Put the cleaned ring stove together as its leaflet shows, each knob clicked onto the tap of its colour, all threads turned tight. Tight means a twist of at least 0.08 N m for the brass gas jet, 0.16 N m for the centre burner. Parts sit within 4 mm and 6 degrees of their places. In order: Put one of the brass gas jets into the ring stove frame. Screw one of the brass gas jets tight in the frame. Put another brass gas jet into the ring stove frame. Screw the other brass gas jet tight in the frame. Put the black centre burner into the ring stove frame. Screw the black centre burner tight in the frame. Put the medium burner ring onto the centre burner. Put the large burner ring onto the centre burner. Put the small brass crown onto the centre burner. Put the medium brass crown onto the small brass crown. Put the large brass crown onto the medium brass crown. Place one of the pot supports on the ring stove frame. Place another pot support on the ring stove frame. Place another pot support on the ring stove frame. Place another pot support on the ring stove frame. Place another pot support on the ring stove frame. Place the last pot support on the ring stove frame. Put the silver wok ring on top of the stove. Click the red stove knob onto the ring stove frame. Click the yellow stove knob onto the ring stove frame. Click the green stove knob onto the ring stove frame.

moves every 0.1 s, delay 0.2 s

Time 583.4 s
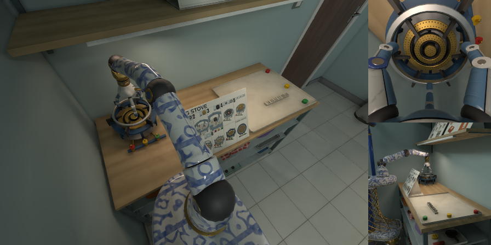C552 R429654404498600498447497415130t500427647i563537647m436537647e484582344

R503495501t500507500i490494500m510494500
Rt500506500i490494500m510494500
Rt500506500i490494500m510494500
Rt500507500i490494500m510494500
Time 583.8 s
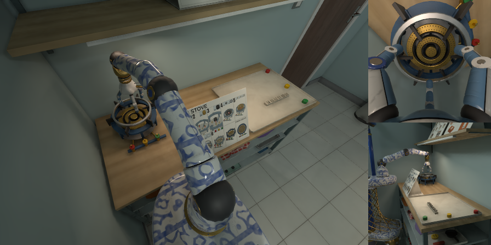C552 R431652404498600498447497415106t500435647i551530647m448530647e485581345

Rt500508500i490494500m510494500
Rt500509500i490494500m510494500
Rt500509500i490494500m510494500
Rt500509500i489494500m510494500
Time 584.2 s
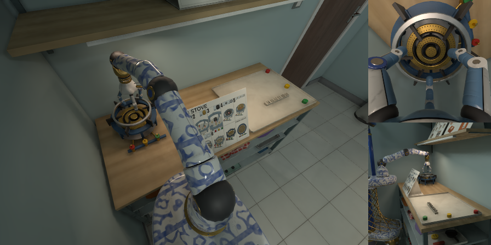C552 R431652404499600498447497415082t500445647i540523647m460523647e485581344

Rt500509500i490494500m511494500 B500498500
Rt500512500i495498500m505498500 B500494500
Rt500512500i496498500m505498500 B500489500
Rt500512500 B500485500
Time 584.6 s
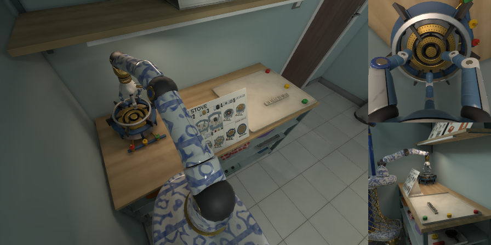C552 R431652404499600498447498415058t500456647i529516647m471517647e485581345

Rt500503499i493496498m507496498 B500481500
Rt500512496i481489493m519489493 B500478500
Rt500501500i499499500m501499500 B500474500
Rt500510498i493496497m507495497 B500469500
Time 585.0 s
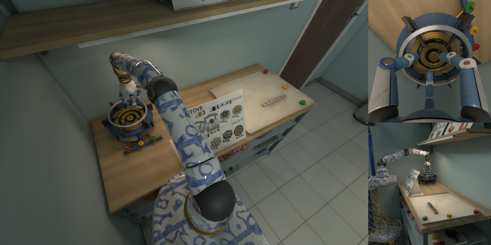C552 R431652404499600498447497415040t500467646i522513645m478513645e485581345

Rt500498502i510506503m490505503 B500465500
Ri507504502m493504502 B500462500
B500458500
B501455500
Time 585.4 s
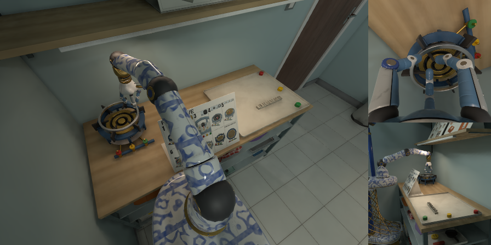C552 R431652404499600498447497415038t500471646i523513645m477513645e485581345

B501451500
R501500501 B500449499
B500445500
B500443500
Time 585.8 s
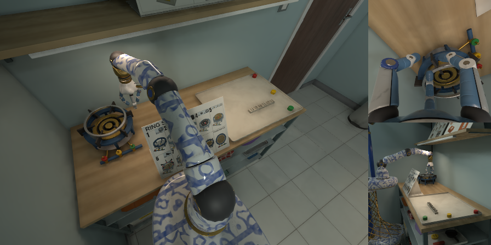C552 R431652404499600498447497415044t500469647i526515646m474515646e485581345

B500440500
B500439499
B501436500
B501434500
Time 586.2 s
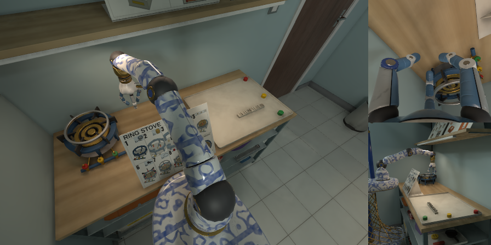C552 R431652405499600498447497415044t500469647i526515646m474515646e485581345

B500433500
B500432500
B500431500
B500430499
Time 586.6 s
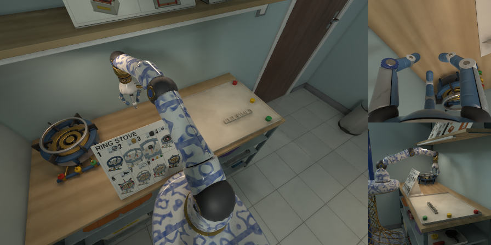C552 R431652405499600498447497415044t500469647i526515646m474515646e485581345

B500430499
B500429500
B501429500
B501429500
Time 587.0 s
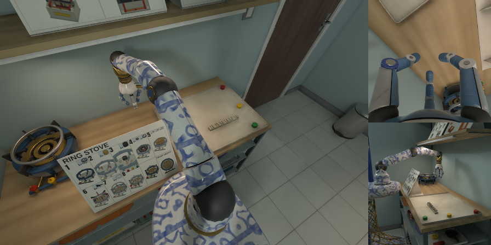C552 R431652405499600498447497415044t500469647i526515646m474515646e485581345

B500431500
B500431500
B500431500
B500433499
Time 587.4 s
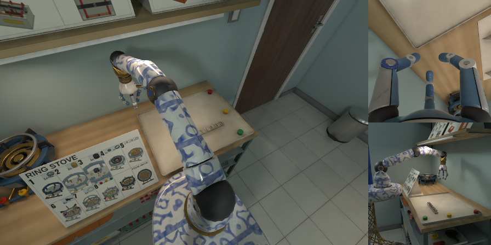C552 R431652405499600498447498415044t500469647i526515646m474515646e485581345

B500435499
B501436500
B501438500
B500440500
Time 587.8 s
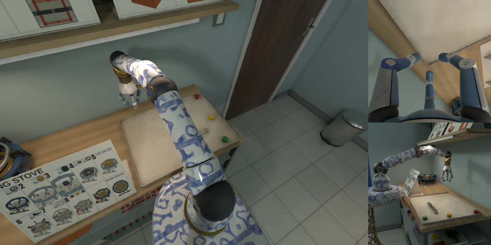C552 R431652405499600498447497415044t500469647i526515646m474515646e485581345

B500443500
B500446500
B500448500
B500452500
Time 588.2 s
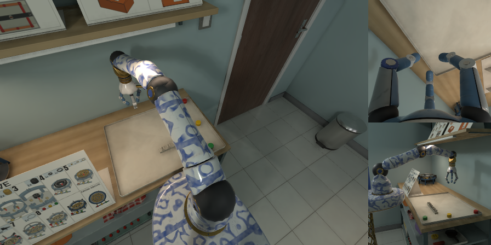C552 R431652404499600498447497415044t500469647i526515646m474515646e485581345

B500455500
B500459499
B500462500
B501465500
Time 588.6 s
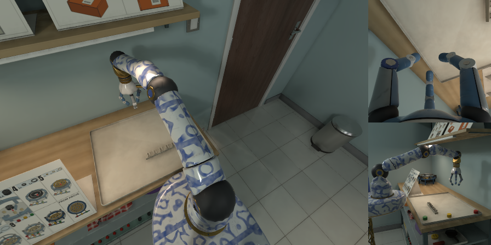C552 R431652404499600498447497415044t500469647i526515646m474515646e485581344

B501469500
B500474500
B500478500
B500481500
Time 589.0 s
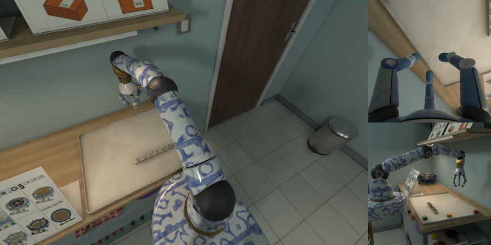C552 R431652404499600498447497415044t500469647i526515646m474515646e485581344

B500485500
B500490500
B500494500
hold
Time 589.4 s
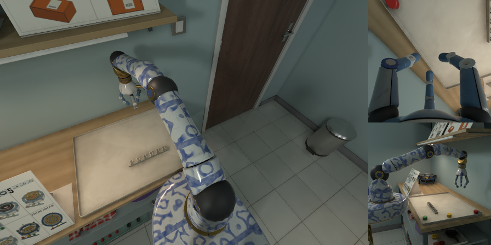C552 R431652405498600498447497415044t500469647i526515646m474515646e485581345

hold
hold
R507506506501507500500
R515513513502514501500
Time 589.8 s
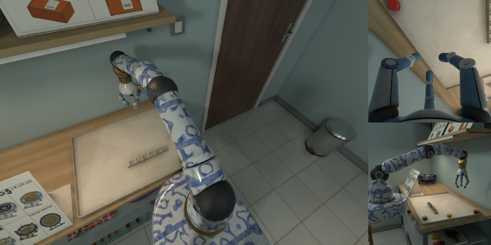C552 R431652405499600498447497415044t500469647i526515646m474515646e485581345

R522518519504519502500
R526521522504522503500
R529524525504526503500
R531527528505529504500
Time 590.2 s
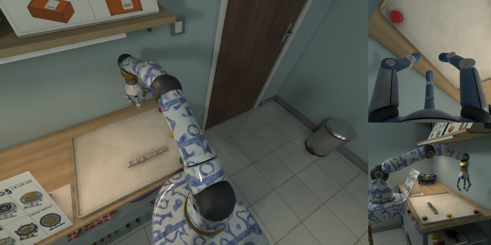C552 R439659412496600503428499431045t500469647i526515646m474515646e490580347

R532528529505530505500
R532528528505529505500
R530527526504527505500
R526525523503525505500
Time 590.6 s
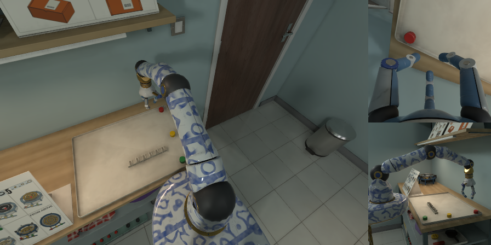C552 R452670424493599511406497466045t500469647i526515646m474515646e496583350

R521522518503521505500
R516520514503516504500
R509517508502510502500
R503513503501504501500
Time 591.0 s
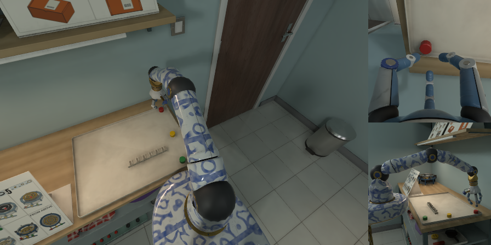C552 R461680432490598517401491496045t500469647i526515646m474515646e500588353

R500508500
R500502500
hold
hold
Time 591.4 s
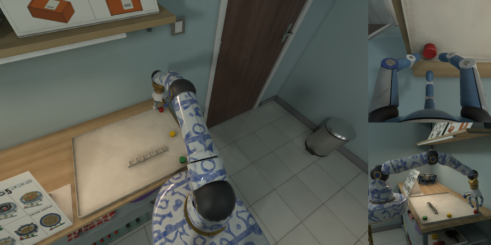C552 R462684433490598518401490499045t500469647i526515646m474515646e500590354

hold
R501492501502498494500t500503500i498499500m502499500
R501485501504497487500t500505500i496498500m504498500
R500481502505496484500
R501484502504496484500t500505500i496498500m504498500
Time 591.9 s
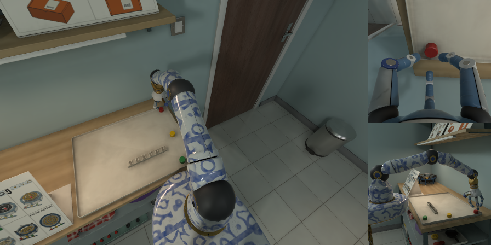C552 R462681433497598521400498497041t500472647i525514646m475514646e496589352

R501495502503497489500t500505500i496498500m504498500
R500505500t500505500i496498500m504498500
R500507500t500505500i496497500m504498500
R500503500500500499500t500505500i496497500m504497500
